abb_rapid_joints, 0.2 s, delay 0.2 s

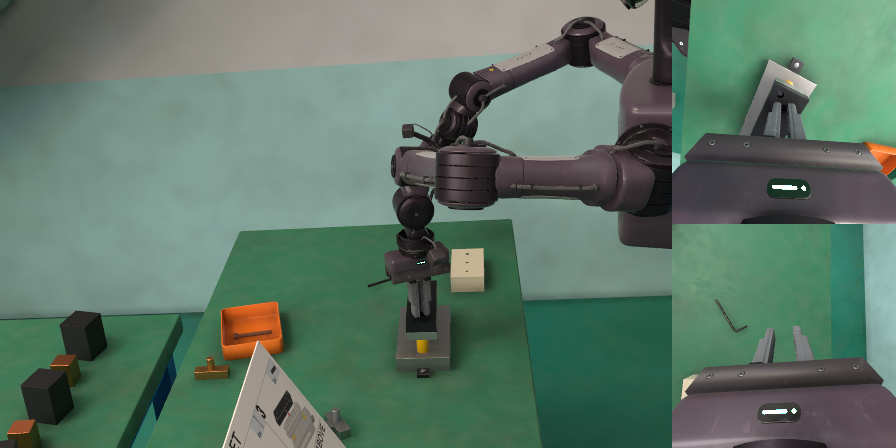R joints 102 52 -110 100 -54 -22 -72, 627 -250 158, 58 -3 -81, 34 -90 28, 26. L joints 105 37 -115 102 -73 9 100, 479 170 111, 0 0 -100, 80 60 0, 9. Torso joints 767. Base. Camera -62 1782 1053, 36 -84 -41, -93 -35 -9
T_ROB_R: MoveAbsJ [102.3,51.8,-110.3,99.8,-54.3,-21.6,-71.8], vmax, fine, tool0;
T_ROB_R: g_MoveTo 25.6;
T_ROB_L: MoveAbsJ [105.5,37.5,-114.6,101.9,-72.8,8.8,99.9], vmax, fine, tool0;
T_ROB_L: g_MoveTo 8.7;
Set_torso [766.9];
Set_base [0.0,0.0,0.0];

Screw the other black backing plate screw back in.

T_ROB_R: MoveAbsJ [102.3,51.7,-110.2,99.7,-54.4,-21.5,-71.8], vmax, fine, tool0;
T_ROB_L: MoveAbsJ [109.7,36.0,-120.4,102.5,-68.5,11.4,60.5], vmax, fine, tool0;
T_ROB_L: g_MoveTo 0.3;
